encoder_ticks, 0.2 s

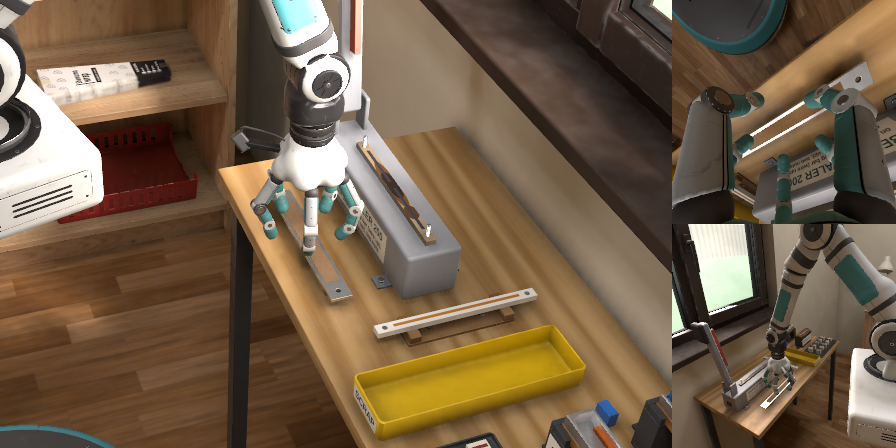R joints 16 34 124 0 22 -1, 463 -114 56, 0 0 -100, 97 -25 0, 84, tips 0 -50 146, 48 -16 147, 30 41 147, -30 40 147, -47 -15 147. Torso joints 679. Base. Camera -294 -1063 1051, 50 59 -63, 80 -60 7
2228,2430,3460,2044,2300,2036,84,0,-50,146,48,-16,147,30,41,147,-30,40,147,-47,-15,147,679,0,0,2048

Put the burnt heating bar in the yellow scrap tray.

2228,2362,3469,2045,2361,2035,84,0,-50,147,48,-16,147,30,41,147,-30,40,147,-47,-15,147,679,0,0,2048
